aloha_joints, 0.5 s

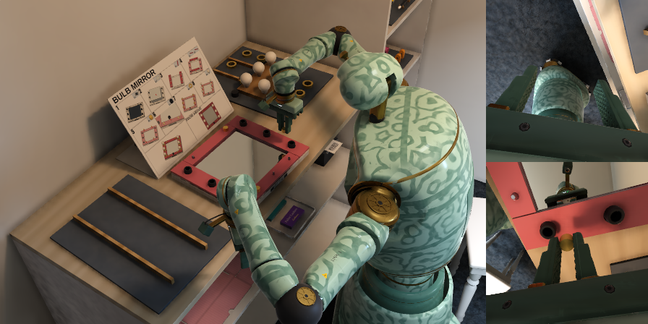R joints 109 60 -85 130 -123 117 -36, 431 -238 876, 0 0 -100, 92 -40 0, 16. L joints 121 73 -87 127 147 -125 -51, 425 315 930, 1 0 -100, 49 -87 1, 72. Torso joints 171. Base. Camera 140 1133 2029, 22 -70 -68, -96 -26 -5
[2.117, 1.276, -1.515, 2.223, 2.562, -2.176, -0.898, 0.65, 1.910, 1.047, -1.481, 2.261, -2.152, 2.037, -0.626, 0.15, 0.171, 0.000, 0.000, 0.000]

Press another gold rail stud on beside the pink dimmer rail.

[2.117, 1.276, -1.515, 2.223, 2.562, -2.175, -0.899, 0.65, 1.908, 1.012, -1.466, 2.272, -2.143, 2.043, -0.581, 0.00, 0.171, 0.000, 0.000, 0.000]
